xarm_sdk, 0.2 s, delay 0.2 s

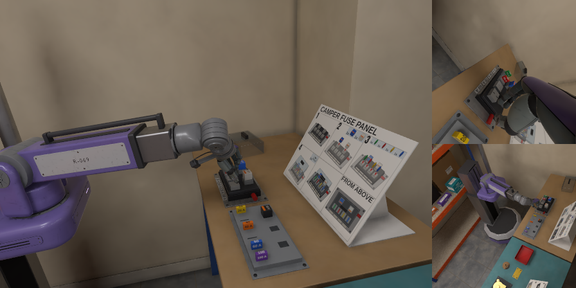R 638 -64 112, 38 -2 -93, 7 100 0, 18, tips 15 31 122, 23 64 123, 6 64 123, -8 31 78, -18 32 71. Base. Camera 440 -820 530, 18 92 -36, 97 -23 -9
arm.set_servo_cartesian([638.3, -64.2, 111.6, 179.8, 22.3, 176.1])
arm.set_gripper_position(162)
arm.move_thumb(14.7, 31.3, 122.1)
arm.move_index(23.5, 63.9, 122.9)
arm.move_middle(6.5, 64.1, 122.7)
arm.move_ring(-8.4, 31.3, 78.4)
arm.move_little(-18.5, 32.2, 70.6)
base.move(0.0, 0.0, 0.0)

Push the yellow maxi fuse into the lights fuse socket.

arm.set_servo_cartesian([631.7, -121.3, 78.8, 180.1, 22.1, 175.5])
arm.set_gripper_position(164)
arm.move_thumb(14.8, 30.5, 122.2)
arm.move_index(23.5, 63.8, 122.9)
arm.move_middle(7.1, 63.7, 122.3)
arm.move_ring(-8.4, 31.2, 78.0)
arm.move_little(-18.2, 32.5, 71.1)
base.move(-0.2, 0.1, 0.0)
